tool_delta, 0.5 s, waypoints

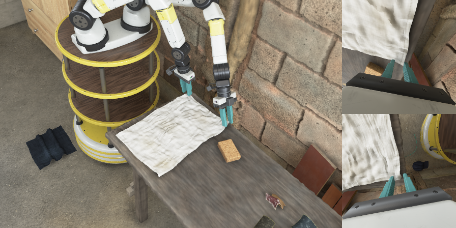R 129 1346 1442, 17 98 -2, -64 13 76, 30. L 321 1346 1229, 20 90 -39, 79 9 61, 30. Camera 1379, 2 73 69, 100 -3 0

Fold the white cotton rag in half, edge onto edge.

R493504474498501480500 L487505481501499500500
